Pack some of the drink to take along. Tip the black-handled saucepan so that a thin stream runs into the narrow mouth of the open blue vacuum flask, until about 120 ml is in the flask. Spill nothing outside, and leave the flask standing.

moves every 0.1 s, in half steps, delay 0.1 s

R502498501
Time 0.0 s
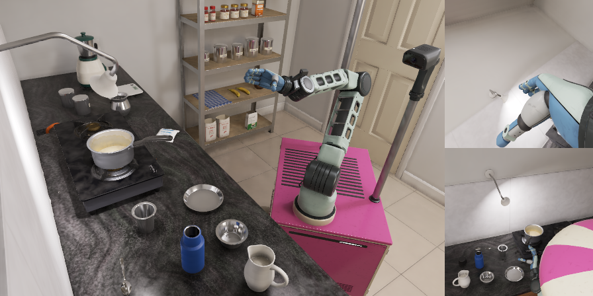C535 R534604500454489412420462547080t513490603i518589604m503590605r489590602l476588586e656641593

R500498500
R500496496502500501500
R500494489504498500500
R496490482507496498500e500482483
R495488473510494497500e499474474
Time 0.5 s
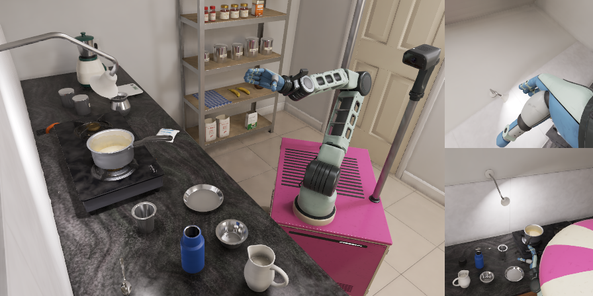C535 R534603499454490412420462546080t513490603i518589604m503590605r489590602l476588586e656640592

R494486466511494498500e497470467
R490484458514494497500e493464461
R484486451517492494500e492458454
R479490447521492491500
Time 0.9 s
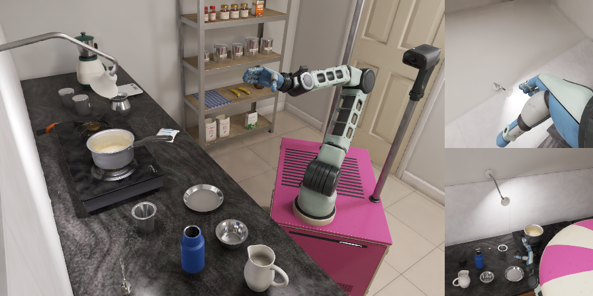C535 R532601491458499409417460538080t513490603i518589604m503590605r489590602l476588586e655634585

R475494441523494490500
R471498440525496486500
R466504438528496483500e477448425
R459512440530498482500e469448424
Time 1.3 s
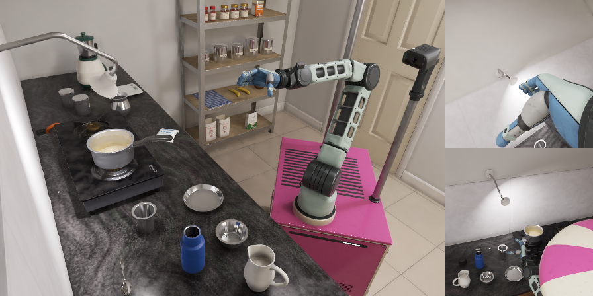C535 R527600478464519409412462527080t513490603i518589604m503590605r489590602l476588586e652623571

R448520444532502478500e463450418
R443526447531508475500e456452413
R438530455531512473500e450456413
R431536463534514472500e442458410
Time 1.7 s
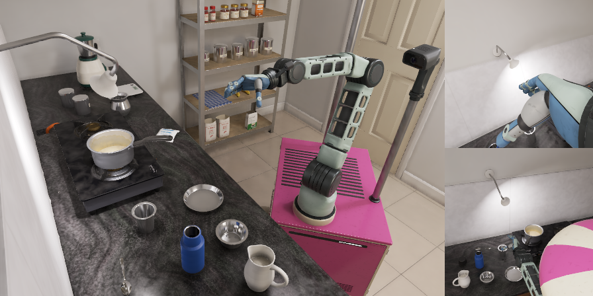C535 R516605466468545417406472521080t513490603i518589604m503590605r489590602l476588586e644612554

R424542474532520472500e436464410
R423544482532524472500e431470410
R420544491532528472500e424476412
R418544501531534475500e420482417
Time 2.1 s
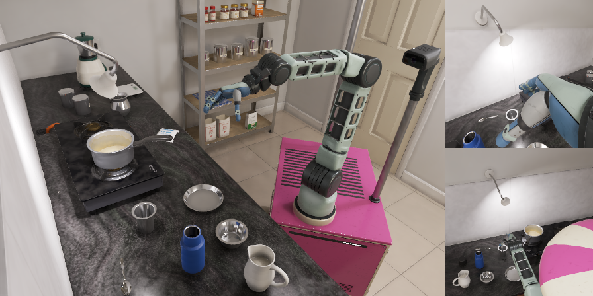C535 R499616460470571436405487529080t513490603i518589604m503590605r489590602l476588586e630604534

R419544512529536479500
R420540519529538481500
R422538524526542482500
R427536530525542486500
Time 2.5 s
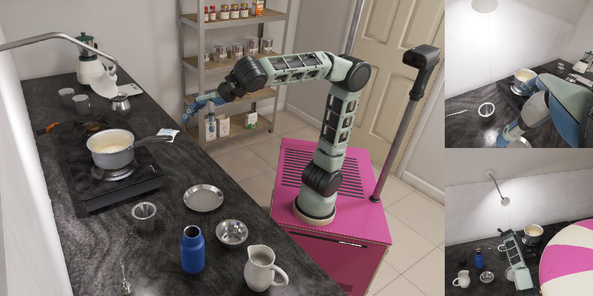C535 R481626463471588462415494552080t513490603i518589604m503590605r489590602l476588586e611601516

R432532534523540490500
R435530535524540492500e414516450
R441526538524540494500e415520459
R447522540520538497500e424522465
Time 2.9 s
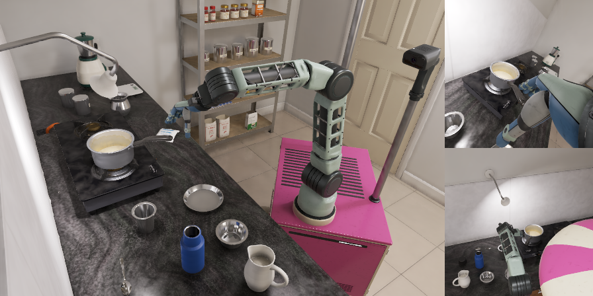C535 R465634471472595489434490575080t513490603i518589604m503590605r489590602l476588586e592603504

R453520534517534500500e430524469
R460518532515532501500e437524474
R465516530515530501500e442524478
R471512525514524503500e451522484
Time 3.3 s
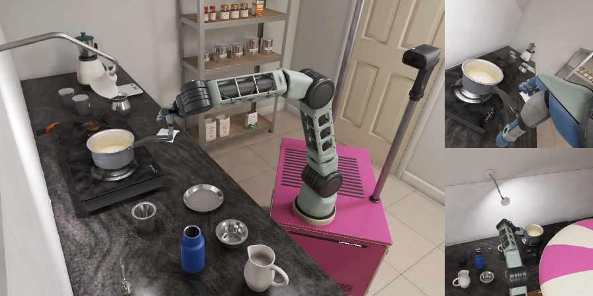C535 R454639479473596509457479588080t513490603i518589604m503590605r489590602l476588586e576609497

R477510526512520502500e457518488
R484508520507518503500e466516489
R488504515506514502500e473514492
R494502511506508502500
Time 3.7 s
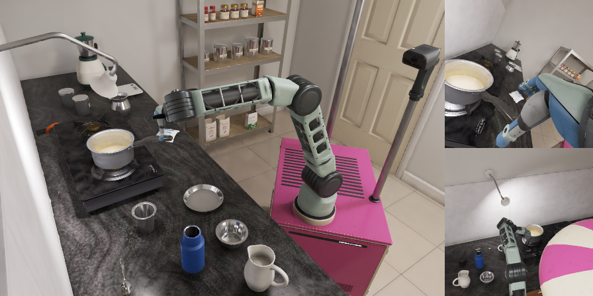C535 R449642485474594522472471592080t513490603i518589604m503590605r489590602l476588586e567613494

R498500506504504501500
R501498503
hold
hold
